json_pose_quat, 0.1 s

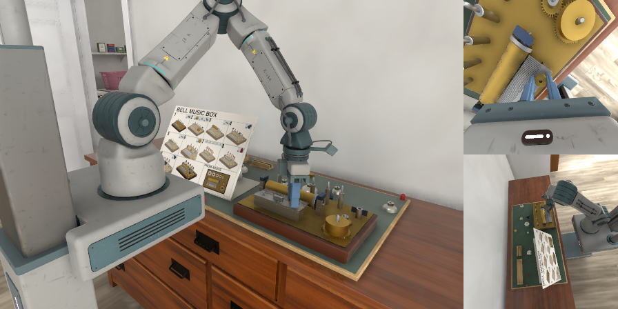R 369 -259 105, 1 0 -100, -75 -66 0, 23. Base. Camera -273 -589 462, 72 62 -31, 65 -76 0
{"arm": {"position": [0.369, -0.259, 0.105], "rotation": [0.000, -0.911, 0.413, -0.003], "gripper": 0.023}, "base": [0.000, 0.000, 0.000]}

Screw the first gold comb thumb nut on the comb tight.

{"arm": {"position": [0.371, -0.260, 0.106], "rotation": [0.002, -0.842, 0.539, -0.007], "gripper": 0.000}}
